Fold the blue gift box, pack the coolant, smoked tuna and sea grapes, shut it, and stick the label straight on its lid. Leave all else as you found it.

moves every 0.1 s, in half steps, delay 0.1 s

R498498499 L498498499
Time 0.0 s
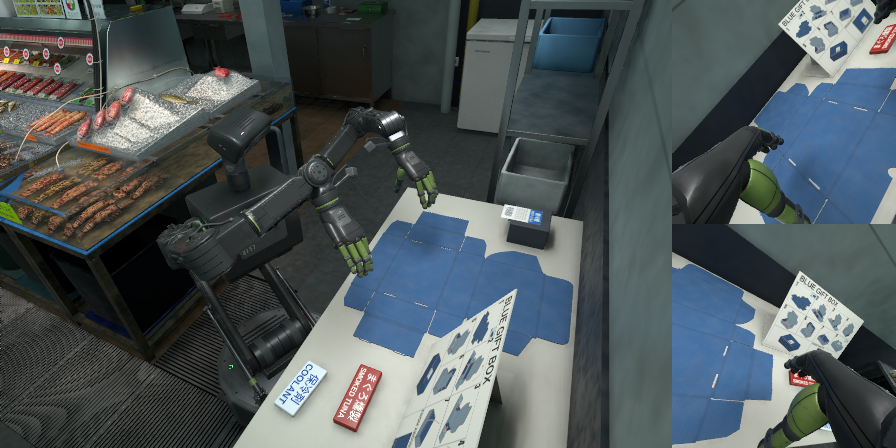C537 R495668439500600500563500422096t515488623i521606624m504606625r487607622l472604602e421634411 L542672507500600499436501577096t515512623i521394624m504394625r487393622l472396602e507647596

R498496499 L498494499
R498488499e502490501 L499486497e500490500
R498478499e502478501 L499478497e500478500
R499468497e502468501 L499468497e499468502
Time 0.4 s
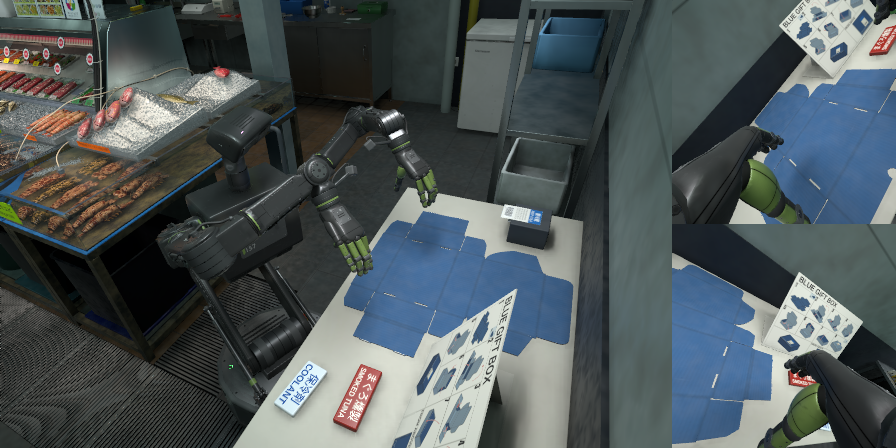C537 R495666440500600500563500422096t515488623i521606624m504606625r487607622l472604602e421634411 L542670507500600499436501577096t515512623i521394624m504394625r487393622l472396602e508647596

R499460497e501460503 L498458499e500462500
R498450499e501456503 L498450499e500458500
R498446499e501452504 L498446499e501456498
R498454499e501456503 L498452499e501458498
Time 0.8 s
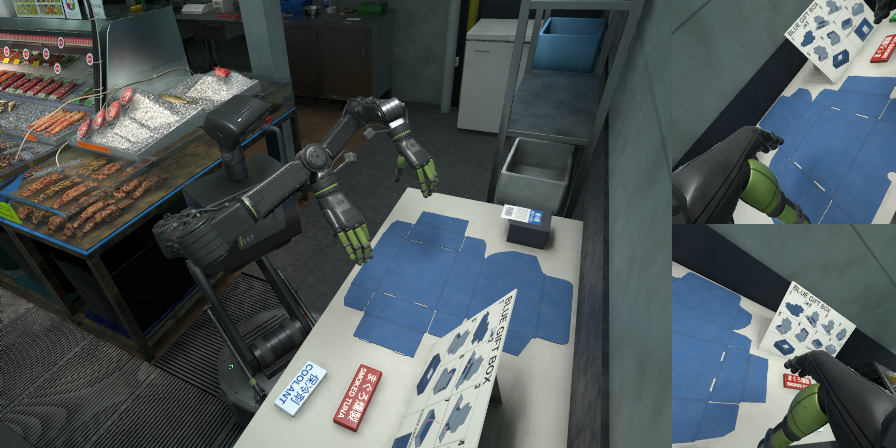C537 R495656439500600500563500422096t515488623i521606624m504606625r487607622l472604602e421625411 L542660507500600499436501577096t515512623i521394624m504394625r487393622l472396602e508638596

R498458499e502460501 L499456497e500460500
R498458499e502460501 L499458497e500460500
R498458499e501458503 L498456499e500460500
R498460499e502460501 L498458499e499462502
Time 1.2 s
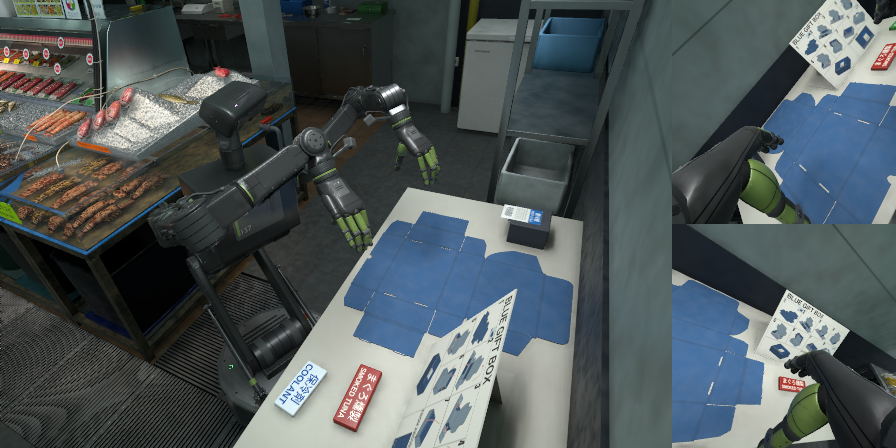C537 R495647439500600500563500422096t515488623i521606624m504606625r487607622l472604602e421616411 L542651507500600499436501577096t515512623i521394624m504394625r487393622l472396602e508629596

R496458499e502460501 L498458499e500460500
R496456499e502458501 L497456497e500460500
R498458499e502458501 L496458499e500460500
R498456499e501456503 L498454499e500458500
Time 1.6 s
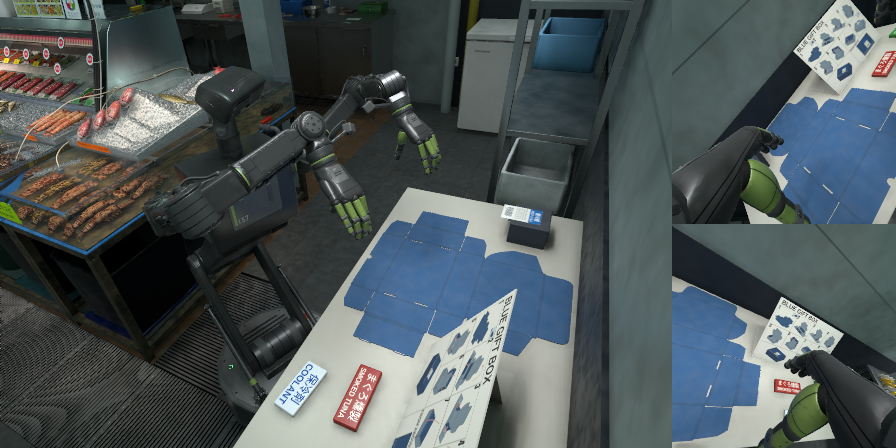C537 R495638439500600500563500422096t515488623i521606624m504606625r487607622l472604602e421607411 L542642507500600499436501577096t515512623i521394624m504394625r487393622l472396602e508620596

R498458499e501458503 L498456499e500460500
R498458499e502460501 L498458499e500460500
R498456499e502458501 L498456499e500460500
R496456499e501458503 L498454499e500458500
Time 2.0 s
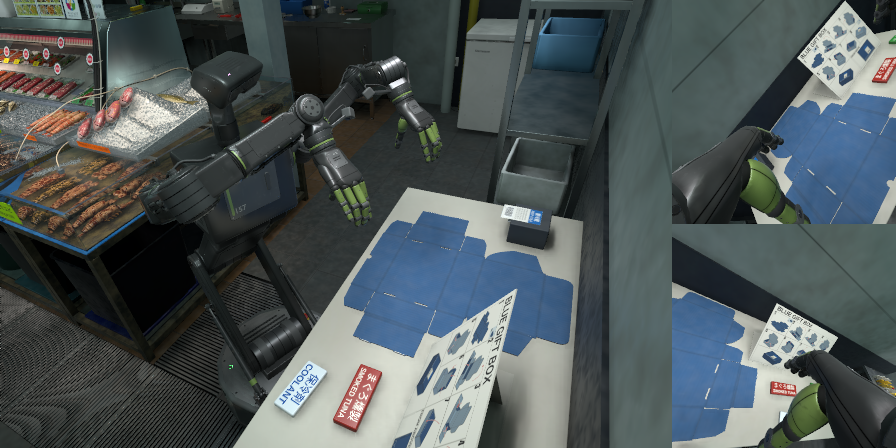C537 R495629439500600500563500422096t515488623i521606624m504606625r487607622l472604602e421598411 L542633507500600499436501577096t515512623i521394624m504394625r487393622l472396602e508611596

R496460499e502460501 L496458499e499460502
R496458499e502460501 L496458499e499460502
R498456499e501458503 L496456499e499460502
R497460501e501460503 L498460499e499462502
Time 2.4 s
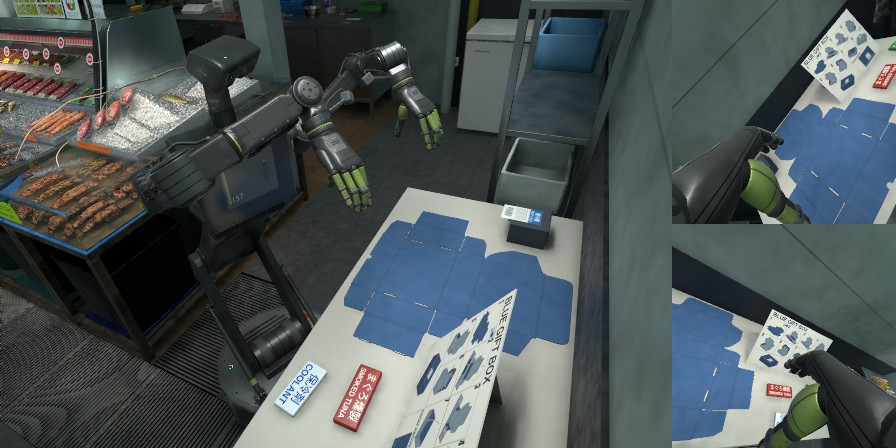C537 R495620439500600500563500422096t515488623i521606624m504606625r487607622l472604602e421588411 L542624507500600499436501577096t515512623i521394624m504394625r487393622l472396602e508602596

R497468501e504464499 L498466499e497464503
R496478501e503474499 L497476501e497470503
R496488501e503486499 L496488501e497484503
hold
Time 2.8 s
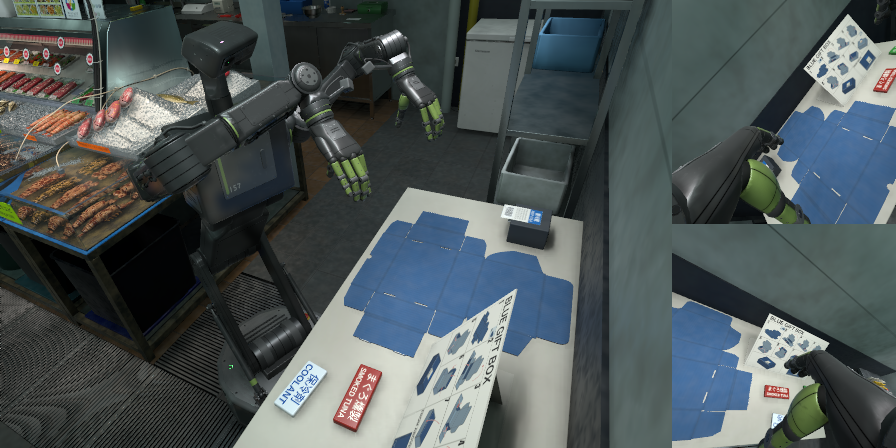C537 R495614439500600500563500422096t515488623i521606624m504606625r487607622l472604602e421581411 L542618507500600499436500577096t515512623i521394624m504394625r487393622l472396602e507594596

hold
hold
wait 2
B498503506
B493510519
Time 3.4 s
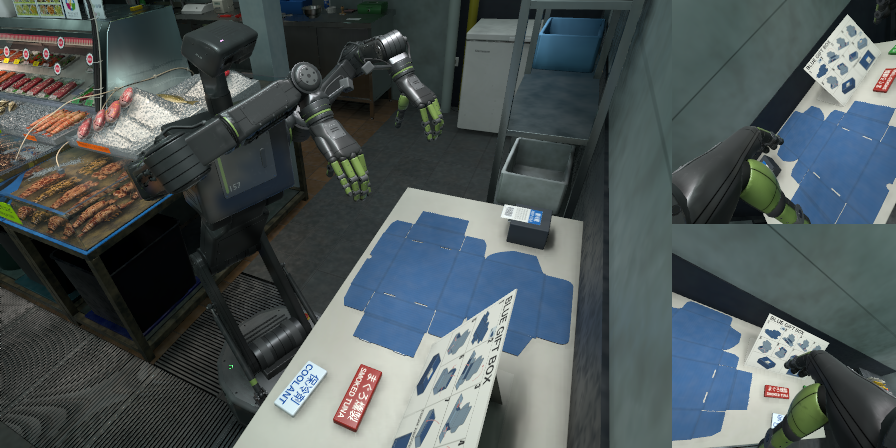C537 R495614439500600500563500422096t515488623i521606624m504606625r487607622l472604602e421580411 L542618507500600499436501577096t515512623i521394624m504394625r487393622l472396602e507593596

R499496504 L499496504 B486518536
B480526551
B475531561
B472534566
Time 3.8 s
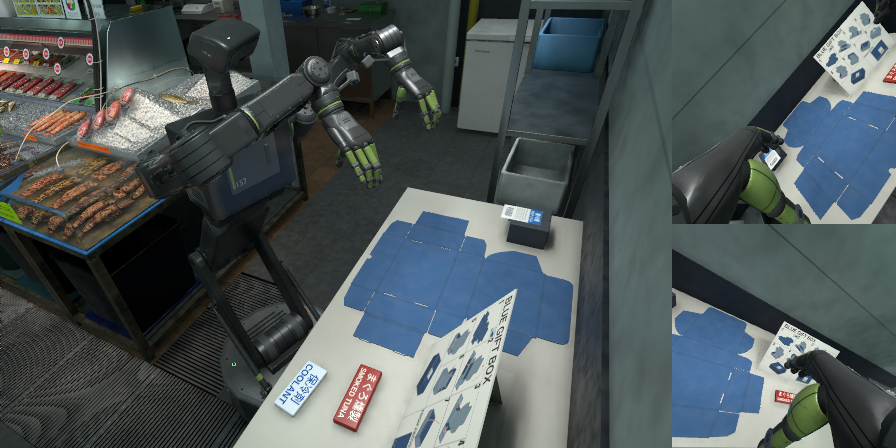C537 R503614455500600501570500429096t515488623i521606624m504606625r487607622l472604602e432580421 L543618527500600500429500571096t515512623i521394624m504394625r487393622l472396602e500593614

B472533567
B475531563
B479526554
B484520541
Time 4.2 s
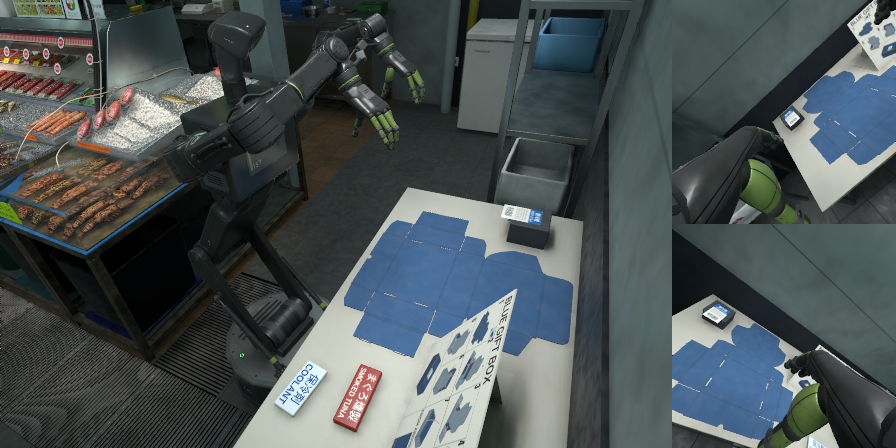C537 R515614495500600499583500444096t515488623i521606624m504606625r487607622l472604602e452580444 L540618573500600499417501555096t515512623i521394624m504394625r487393622l472396602e481593647

B490512525
hold
hold
hold
